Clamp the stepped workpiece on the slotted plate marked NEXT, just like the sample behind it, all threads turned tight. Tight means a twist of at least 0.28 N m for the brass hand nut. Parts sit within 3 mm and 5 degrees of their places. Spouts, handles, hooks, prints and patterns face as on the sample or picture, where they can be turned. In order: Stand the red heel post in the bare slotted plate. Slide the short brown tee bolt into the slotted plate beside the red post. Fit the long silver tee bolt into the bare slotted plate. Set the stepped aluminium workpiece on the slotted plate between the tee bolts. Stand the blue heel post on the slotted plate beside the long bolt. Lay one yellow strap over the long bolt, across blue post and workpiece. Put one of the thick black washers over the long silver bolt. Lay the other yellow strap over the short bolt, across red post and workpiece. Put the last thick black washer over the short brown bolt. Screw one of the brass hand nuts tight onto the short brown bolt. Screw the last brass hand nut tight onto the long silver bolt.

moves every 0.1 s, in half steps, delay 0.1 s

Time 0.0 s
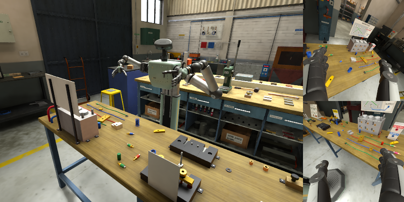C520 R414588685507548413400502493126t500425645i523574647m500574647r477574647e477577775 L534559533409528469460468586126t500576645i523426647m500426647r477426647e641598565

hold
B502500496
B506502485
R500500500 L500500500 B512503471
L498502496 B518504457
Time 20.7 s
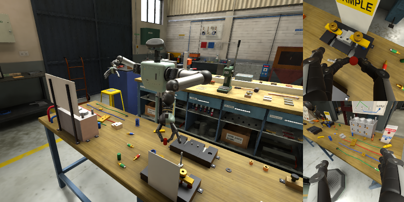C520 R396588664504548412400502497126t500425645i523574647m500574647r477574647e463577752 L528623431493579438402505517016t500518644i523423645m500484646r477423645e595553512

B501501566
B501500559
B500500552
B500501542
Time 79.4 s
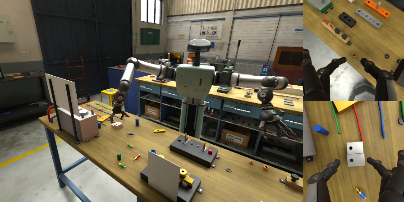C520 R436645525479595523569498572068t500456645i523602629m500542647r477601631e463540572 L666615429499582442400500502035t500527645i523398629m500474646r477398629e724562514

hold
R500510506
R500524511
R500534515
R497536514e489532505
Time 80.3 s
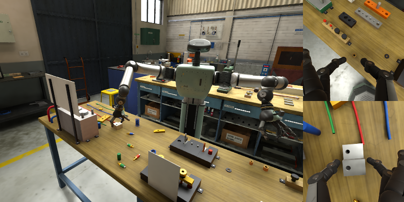C520 R436655528479595523569498572068t500456645i523602629m500542647r477601631e461547573 L665615429499582442400500502035t500527645i523398629m500474646r477398629e724561514

R499506503e498512496
Re500506496
R501500502
Rt500501500m500499500r500502498
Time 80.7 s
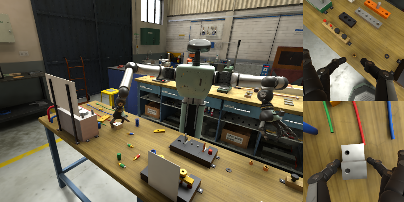C520 R435657529479595523569498572068t500456645i523602629m500542647r477601631e460549573 L666615429499582442400500502035t500527645i523398629m500474646r477398629e724561514

Rt500505500m500495500
Rt500508500m500492500
Rt500511500m500489500r500502498
Rt500504499m500493499
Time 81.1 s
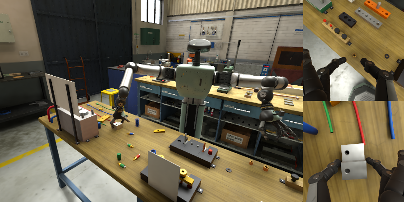C520 R436658529479595523569498572060t500460645i523602629m500538647r477601631e460549573 L666615429499582442400500502035t500527645i523398629m500474646r477398629e724561514

Rt500514497i500499502m500477494r500499500
Rt500526492i500497503m500460484r500497502
Rt500534487i500494505m500452476r500495504
Rt500532489i500494505m500455479r500495504
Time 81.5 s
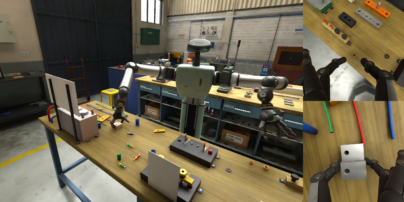C520 R436658529479595523569498572050t500465645i523602630m500532646r477597634e460550573 L666615429499582442400500502035t500527645i523398629m500474646r477398629e724561514

R501496502t500532489i500494505r500497503
Rt500530490i500494505m500456481r500497502
Rt500529491i500493505m500458482
Ri500493504m500459483r500497502
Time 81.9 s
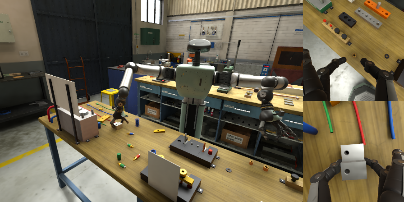C520 R435658529479595523569498572049t500466644i523594636m500532646r477590639e460550573 L665615429499582442400500502035t500527645i523398629m500474646r477398629e724561514

Rt500528491i500493504r500497502
Rt500528492i500493504m500460484
Ri500493504
R503494501
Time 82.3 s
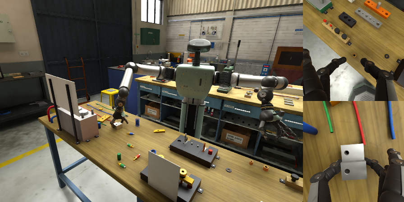C520 R435658529479595523569498572049t500465644i523586641m500532646r477587641e460549573 L665615429499582442400500502035t500527645i523398629m500474646r477398629e724561514

hold
Rt500527492i500497501
hold
hold
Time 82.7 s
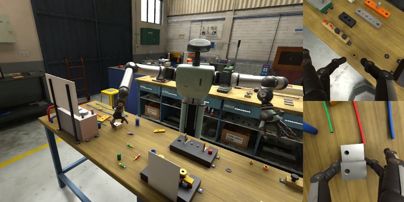C520 R436658529479595523569498572049t500465644i523580644m500532646r477587641e460549573 L665615429499582442400500502035t500527645i523398629m500474646r477398629e724561514

R501478502i500498501
R503456501500498500500
R512430497500494500500
R523410493499486503500
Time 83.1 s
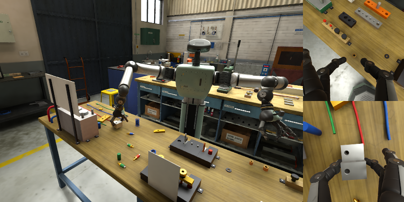C520 R436652528479595523568498573049t500465644i523578645m500532646r477587641e460547575 L665615429499582442400500502035t500527645i523398629m500474646r477398629e724561514

R537416485498476505500
R550436480497470508500
R553452476497466510500
R553462476497464510500e513470495
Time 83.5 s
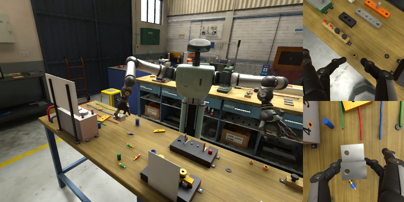C520 R444636524471594515553503585049t500465644i523577645m500532646r477587641e461539579 L666615429499582442400500502035t500527645i523398629m500474646r477398629e724561514

R553466476497464508500e513472495
R555466476497464508500e510476494
R556466477495466509500e512476493
R554466478495466509500e514476492
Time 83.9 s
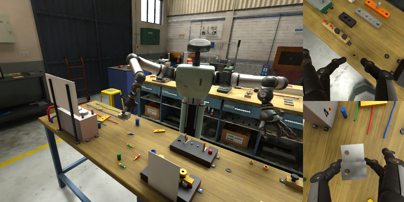C520 R456629518462592504527508596049t500465644i523577645m500532646r477587641e463533579 L665615429499582442400500502035t500527645i523398629m500474646r477398629e724561514

R553468476497464508500e513478490
R553466476497464508500e513478490
R553466476497466508500e515478490
R553468476497466508500e516478491
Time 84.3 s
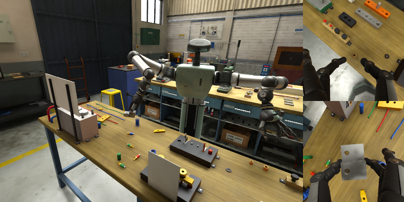C520 R468622512457590490500511599049t500465644i523577645m500532646r477587641e466528577 L666615429499582442400500502035t500527645i523398629m500474646r477398629e724561514

R554468478497464508500e516478491
R552470479497464508500e514480492
R551470477496464506500e516482491
R553474476499464507500
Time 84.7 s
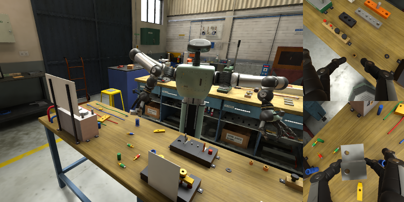C520 R478617507456587477476513596049t500465644i523577645m500532646r477587641e470523576 L666615429499582442400500502035t500527645i523398629m500474646r477398629e724561514

R553474476499464507500
R551476477499464507500
R552476479499464507500
R550480480500464504500
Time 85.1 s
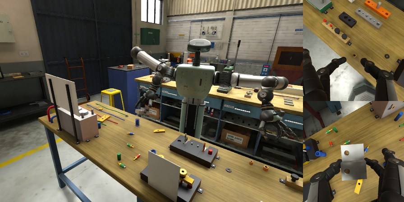C520 R491611500460584463446511584049t500465644i523577645m500532646r477587641e473520573 L666615429499582442400500502035t500527645i523398629m500474646r477398629e724561514

R553480476500464504500
R551482477500464506500e513490488
R551484477502464506500e513490488
R550486475502464504500e510494492
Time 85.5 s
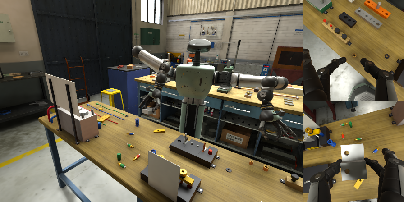C520 R502608494468583454425508566049t500465644i523577645m500532646r477587641e475518572 L666615429499582442400500502035t500527645i523398629m500474646r477398629e724561514

R550488475502464504500
R551488477502464504500
R551490477503464503500
R549492478504464505500
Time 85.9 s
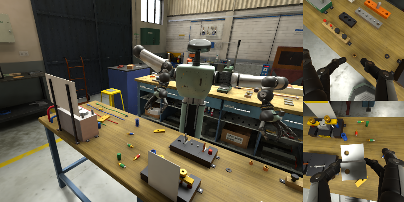C520 R513606489478583448411505546049t500465644i523577645m500532646r477587641e477517569 L666615429499582442400500502035t500527645i523398629m500474646r477398629e724561514

R549494476504464505500
R550496475505464502500
R551498477505464502500
R549498478506464504500e516500476
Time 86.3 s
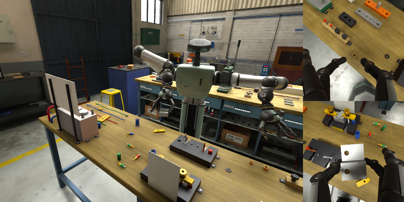C520 R526605482492584447401500516049t500465644i523577645m500532646r477587641e479518565 L666615429499582442400500502035t500527645i523398629m500474646r477398629e724561514

R549500476506464504500e520500475
R550500475506464504500e520504470
R550502475508464503500e521506468
R549502476508464503500e525504466
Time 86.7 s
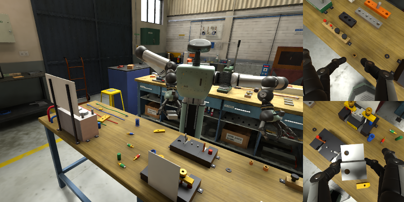C520 R537606476503587451401497488049t500465644i523577645m500532646r477587641e483518559 L666615429499582442400500502035t500527645i523398629m500474646r477398629e724562514

R549504476508464503500e528504463
R550504475508464503500e532504461
R549504476506466504500
R549502476506466504500
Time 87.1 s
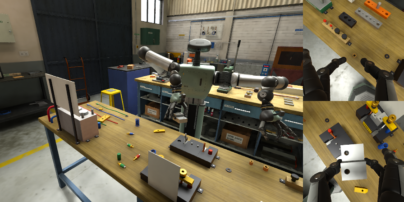C520 R548608469513590459408496461049t500465644i523577645m500532646r477587641e489518551 L666615429499582442400500502035t500527645i523398629m500474646r477398629e724561514

R551504477508464503500
R551506477508464503500
R549516476506466504500
R550532473506466504500
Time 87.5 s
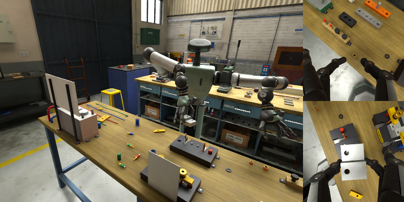C520 R560610463520593469422496437049t500465644i523577645m500532646r477587641e498520543 L666615429499582442400500502035t500527645i523398629m500474646r477398629e724561514

R543560478506470504500
R536580483506474504500
R521586489503484503500
R511576495500492500500
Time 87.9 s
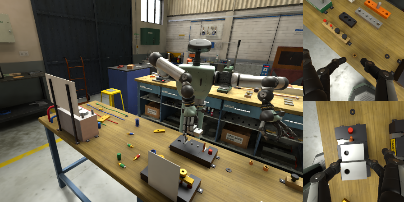C520 R569625458523595479438498422049t500465644i523577645m500532646r477587641e509527532 L666616429499582442400500502035t500527645i523398629m500474646r477398629e724561514

R503556501
R500536504
R497522503500500500500
R500514504
